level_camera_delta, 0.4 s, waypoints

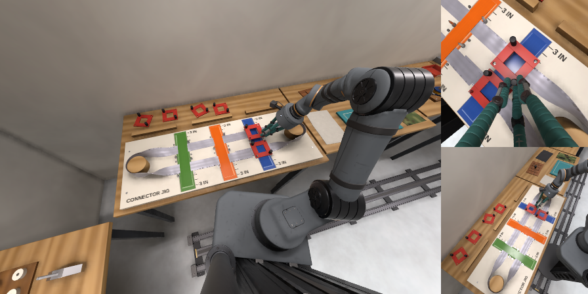R 232 627 465, -39 91 14, -12 -20 97, 18. Base. Camera 671, 0 86 52, 100 0 0

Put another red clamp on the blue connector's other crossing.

R501516499501500500482 B500500500
